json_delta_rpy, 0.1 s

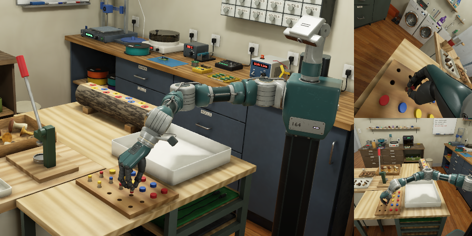R 669 -458 52, -2 -1 -100, 86 -51 -1, 2, tips 15 37 123, 24 53 125, 6 57 125, -10 40 60, -21 40 54. Base. Camera 1940 121 800, -89 -31 -34, -35 93 6

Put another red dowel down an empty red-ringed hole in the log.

{"arm": {"position": {"x": -14.1, "y": -9.3, "z": 6.5}, "grip": 0.00, "ring": {"ring_x": 0.1, "ring_y": 1.0, "ring_z": -1.4}, "little": {"little_x": 0.0, "little_y": 0.2, "little_z": -0.9}}}
